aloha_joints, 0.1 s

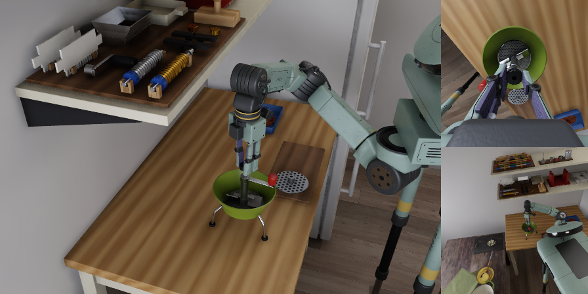R joints 47 114 -62 100 -60 110 -161, 640 74 210, 0 0 -100, 71 -70 0, 27. Torso joints 555. Base. Camera 638 1049 945, 6 -82 -57, -100 -7 0
[0.812, 1.986, -1.090, 1.743, -1.046, 1.925, -2.805, 0.23, 0.555, 0.000, 0.000, 0.000]

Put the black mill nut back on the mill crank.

[0.816, 1.974, -1.097, 1.761, -1.054, 1.913, -2.799, 0.00, 0.555, 0.000, 0.000, 0.000]
